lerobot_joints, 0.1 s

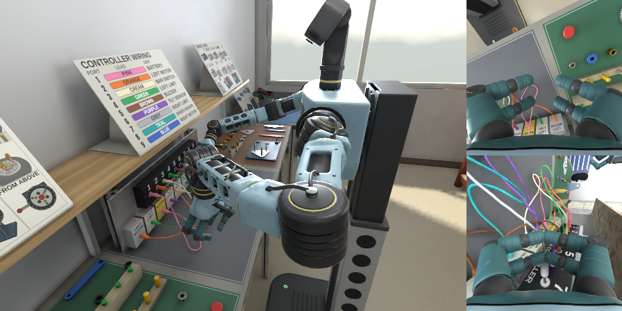R joints 56 42 -70 71 136 -61 -90, 536 -87 142, 0 91 -42, 0 42 91, 0, tips 19 -5 107, 19 5 108, -19 7 109, -19 -6 109. L joints 109 94 -116 135 84 -86 -71, 329 329 171, 0 0 -100, 38 92 0, 26, tips 19 21 109, 19 -21 109, -19 -21 109, -19 21 109. Torso joints 737. Base. Camera 104 810 660, 27 -86 -44, -96 -28 -4
{"right_j1.pos": 55.9, "right_j2.pos": 41.7, "right_j3.pos": -70.4, "right_j4.pos": 70.8, "right_j5.pos": 135.9, "right_j6.pos": -60.7, "right_j7.pos": -90.2, "right_grip.pos": 0, "right_thumb_x.pos": 18.6, "right_thumb_y.pos": -5.0, "right_thumb_z.pos": 107.3, "right_index_x.pos": 18.6, "right_index_y.pos": 4.8, "right_index_z.pos": 107.8, "right_middle_x.pos": -18.6, "right_middle_y.pos": 6.5, "right_middle_z.pos": 108.7, "right_ring_x.pos": -18.6, "right_ring_y.pos": -6.2, "right_ring_z.pos": 109.1, "left_j1.pos": 109.0, "left_j2.pos": 93.8, "left_j3.pos": -115.7, "left_j4.pos": 135.3, "left_j5.pos": 84.2, "left_j6.pos": -85.8, "left_j7.pos": -70.6, "left_grip.pos": 24, "left_thumb_x.pos": 18.6, "left_thumb_y.pos": 21.2, "left_thumb_z.pos": 108.7, "left_index_x.pos": 18.6, "left_index_y.pos": -21.3, "left_index_z.pos": 109.2, "left_middle_x.pos": -18.6, "left_middle_y.pos": -20.9, "left_middle_z.pos": 109.0, "left_ring_x.pos": -18.6, "left_ring_y.pos": 21.2, "left_ring_z.pos": 108.9, "t1.pos": 737.2, "forward.pos": 0.0, "left.pos": 0.0, "turn_left.pos": 0.0}

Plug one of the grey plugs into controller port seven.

{"right_j1.pos": 56.1, "right_j2.pos": 41.3, "right_j3.pos": -70.3, "right_j4.pos": 70.2, "right_j5.pos": 135.6, "right_j6.pos": -60.6, "right_j7.pos": -90.1, "right_grip.pos": 0, "right_thumb_x.pos": 18.6, "right_thumb_y.pos": 2.9, "right_thumb_z.pos": 100.6, "right_index_x.pos": 18.6, "right_index_y.pos": -8.1, "right_index_z.pos": 96.1, "right_middle_x.pos": -18.6, "right_middle_y.pos": -8.2, "right_middle_z.pos": 95.0, "right_ring_x.pos": -18.6, "right_ring_y.pos": 8.8, "right_ring_z.pos": 95.0, "left_j1.pos": 109.0, "left_j2.pos": 93.7, "left_j3.pos": -115.7, "left_j4.pos": 135.3, "left_j5.pos": 84.3, "left_j6.pos": -85.8, "left_j7.pos": -70.6, "left_grip.pos": 24, "left_thumb_x.pos": 18.6, "left_thumb_y.pos": 21.3, "left_thumb_z.pos": 108.5, "left_index_x.pos": 18.6, "left_index_y.pos": -21.2, "left_index_z.pos": 108.6, "left_middle_x.pos": -18.6, "left_middle_y.pos": -20.5, "left_middle_z.pos": 109.1, "left_ring_x.pos": -18.6, "left_ring_y.pos": 20.8, "left_ring_z.pos": 109.0, "t1.pos": 737.2, "forward.pos": 0.0, "left.pos": 0.1, "turn_left.pos": 0.0}
